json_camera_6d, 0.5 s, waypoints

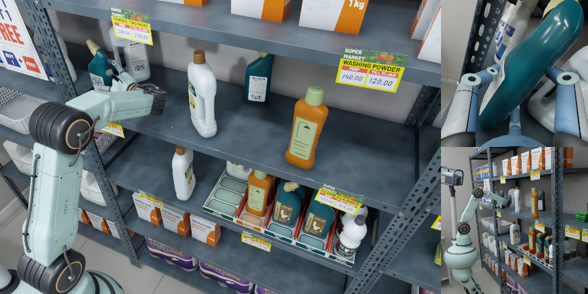R -412 -249 1123, -80 -41 44, 60 -55 58, 65, tips 0 -35 151, 39 23 147, -36 23 147. Base. Camera 1071, 0 -72 -69
{"arm": {"position": [-0.412, -0.249, 1.123], "rotation": [-0.002, -0.728, -0.685, 0.603, -0.548, 0.580], "gripper": 0.065, "thumb": [0.000, -0.035, 0.151], "index": [0.039, 0.023, 0.147], "middle": [-0.036, 0.023, 0.147]}, "base": [0.000, 0.000, 0.000]}

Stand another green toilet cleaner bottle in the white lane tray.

{"arm": {"position": [-0.413, -0.253, 1.117], "rotation": [-0.011, -0.715, -0.699, 0.603, -0.562, 0.566], "gripper": 0.051, "thumb": [0.000, -0.013, 0.145], "index": [0.030, 0.020, 0.145], "middle": [-0.036, 0.019, 0.145]}, "base": [0.000, 0.000, 0.000]}
